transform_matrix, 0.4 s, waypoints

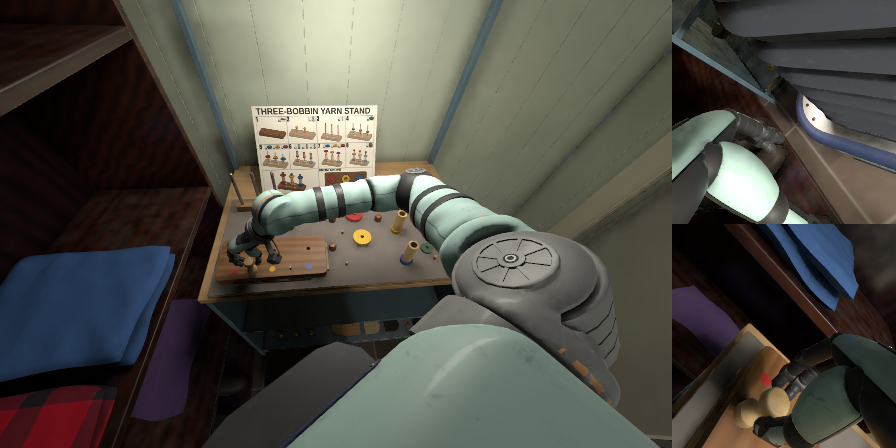R 445 -53 912, 0 -1 -100, 57 82 -1, 26, tips 12 20 104, 17 59 105, 3 58 105. L 39 246 467, -25 13 -96, -85 44 28, 81, tips 13 10 103, 18 -89 104, 3 -90 105. Base. Head -36 48. Camera 86 -47 1435, 50 -39 -77, -58 -81 4
right matrix: -0.822 0.569 0.001 0.445 0.569 0.822 -0.012 -0.053 -0.007 -0.010 -1.000 0.912; gripper: 0.026; thumb: 0.012 0.020 0.104; index: 0.017 0.059 0.105; middle: 0.003 0.058 0.105
left matrix: -0.461 -0.851 -0.252 0.039 -0.887 0.442 0.130 0.246 0.001 0.284 -0.959 0.467; gripper: 0.081; thumb: 0.013 0.010 0.103; index: 0.018 -0.089 0.104; middle: 0.003 -0.090 0.105
base: 0.000 0.000 0.000
head: -0.621 0.836

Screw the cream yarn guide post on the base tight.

right matrix: -0.984 -0.178 0.000 0.447 -0.178 0.984 0.001 -0.053 -0.001 0.000 -1.000 0.912; gripper: 0.027; thumb: 0.012 0.020 0.105; index: 0.017 0.060 0.105; middle: 0.003 0.059 0.105
left matrix: -0.461 -0.851 -0.252 0.039 -0.887 0.442 0.130 0.247 0.001 0.284 -0.959 0.467
